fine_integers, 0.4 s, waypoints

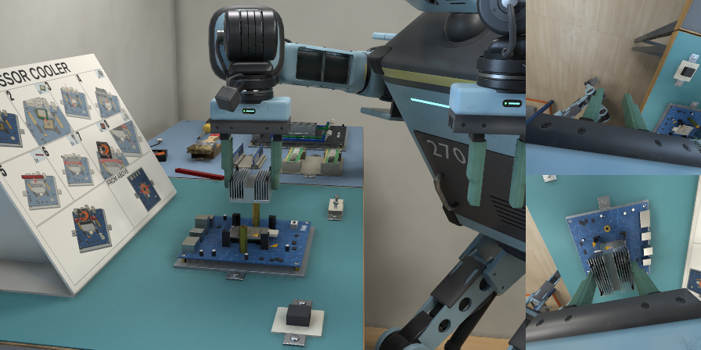R 553 4 103, -1 1 -100, 84 -55 -1, 58. L 400 314 148, 0 0 -100, 81 -59 0, 34. Base. Camera 912 748 348, -43 -86 -28, -89 45 1
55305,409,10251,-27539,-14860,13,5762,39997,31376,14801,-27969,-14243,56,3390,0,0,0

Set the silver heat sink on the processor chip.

56209,1685,8110,-27982,-14166,-70,4765,40010,31349,14776,-27969,-14243,63,3391,9,19,0
